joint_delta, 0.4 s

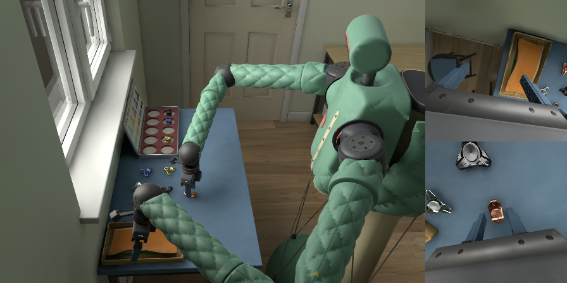R joints 76 24 -98 106 74 -80 92, 657 55 31, 0 0 -100, -14 -99 0, 45. L joints 73 71 -74 111 73 -81 51, 748 475 212, 26 5 -97, 20 -98 0, 110. Torso joints 634. Base. Camera 427 1175 1217, 10 -77 -63, -99 -14 2

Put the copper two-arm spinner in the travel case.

R496498488494492513500500 B500500500
